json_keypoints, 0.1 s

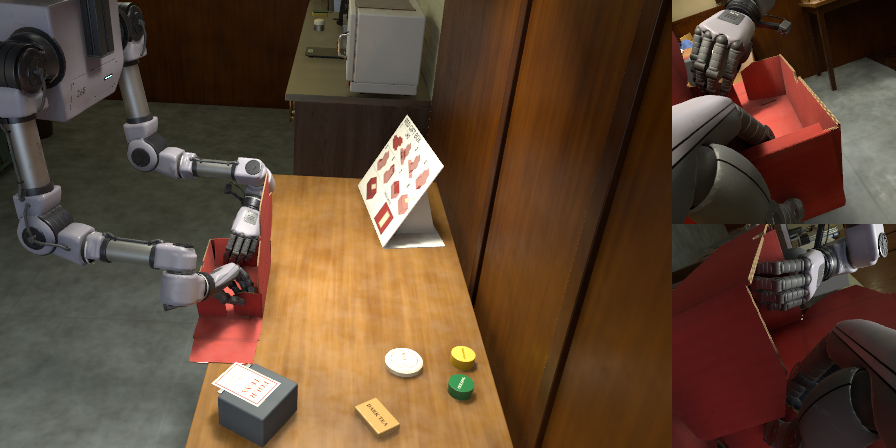R 462 -115 835, 55 33 -76, -11 94 33, 0, tips 16 38 123, 21 50 124, 5 52 124, -11 55 121, -28 49 109. L 360 93 816, -29 -23 -93, -24 96 -17, 15, tips 16 -37 121, 22 -66 125, 5 -68 124, -13 -70 121, -33 -70 109. Base. Camera 878 -1340 1763, -14 86 -49, 98 19 5
{"right": {"points": [395.6, -154.9, 926.5, 463.3, -124.1, 831.7, 461.0, -105.4, 838.3], "thumb": [15.8, 38.1, 123.2], "index": [20.7, 49.9, 124.4], "middle": [5.0, 52.0, 124.0], "ring": [-11.5, 55.0, 120.9], "little": [-28.4, 48.8, 109.4]}, "left": {"points": [395.0, 121.0, 927.0, 355.6, 109.8, 812.9, 364.1, 76.0, 818.7], "thumb": [16.0, -36.7, 121.5], "index": [22.2, -66.0, 124.9], "middle": [5.0, -68.1, 124.4], "ring": [-12.8, -69.8, 120.7], "little": [-32.8, -69.8, 109.0]}, "base": [0.0, 0.0, 0.000]}

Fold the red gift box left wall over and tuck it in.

{"right": {"points": [394.7, -154.5, 923.5, 461.5, -123.6, 828.2, 459.3, -104.8, 834.9], "thumb": [21.8, 60.5, 113.9], "index": [18.7, 30.7, 113.9], "middle": [5.0, 45.6, 120.6], "ring": [-11.7, 53.6, 120.0], "little": [-28.8, 48.7, 109.4]}, "left": {"points": [392.4, 128.8, 927.6, 356.6, 103.9, 815.3, 361.7, 84.7, 819.8], "thumb": [19.2, -66.4, 106.2], "index": [20.3, -43.6, 116.1], "middle": [5.0, -60.0, 121.0], "ring": [-13.0, -66.8, 120.3], "little": [-33.3, -64.7, 109.0]}, "base": [0.0, 0.1, 0.000]}
